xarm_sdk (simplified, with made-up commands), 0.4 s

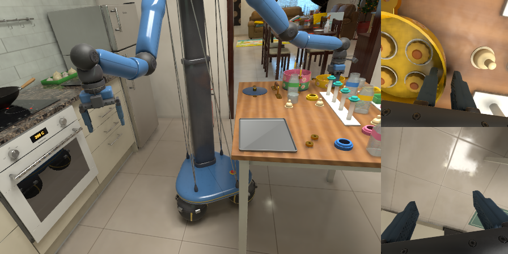R 491 -525 201, 0 0 -100, 0 100 0, 94. L 237 736 31, 0 0 -100, 87 -50 0, 26. Base. Camera 1210 -412 519, -85 21 -48, 29 95 -10
right.set_servo_cartesian([490.6, -524.7, 200.6, 180.0, 0.0, 180.0])
right.set_gripper_position(850)
left.set_servo_cartesian([237.0, 736.2, 30.5, 179.8, -0.1, 60.3])
left.set_gripper_position(232)
base.move(0.0, 0.0, 0.0)

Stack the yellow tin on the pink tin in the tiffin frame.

right.set_servo_cartesian([490.7, -524.6, 200.7, 180.0, 0.0, 180.0])
left.set_servo_cartesian([237.0, 736.4, 30.4, 179.9, -0.1, 60.3])
left.set_gripper_position(15)
